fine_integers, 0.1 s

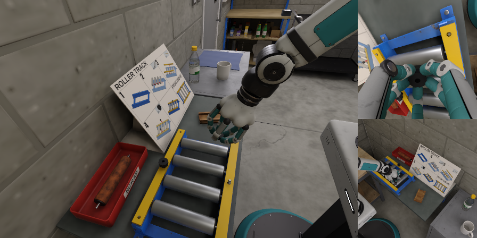R 462 2 126, 38 0 -93, -24 96 -10, 24, tips 0 -19 146, 19 -6 146, 12 17 146, -12 17 146, -19 -6 146. Base. Camera 425 426 527, 29 -72 -63, -94 -34 -5
46224,219,12631,-3679,27344,-731,2376,0,-1897,14645,1879,-587,14624,1171,1674,14614,-1151,1666,14642,-1893,-633,14597,0,0,0

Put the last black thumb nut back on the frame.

45181,3093,12490,-8334,27116,-916,928,0,-631,13951,221,37,13668,173,174,13616,-121,119,13642,-231,-48,13686,3,7,1
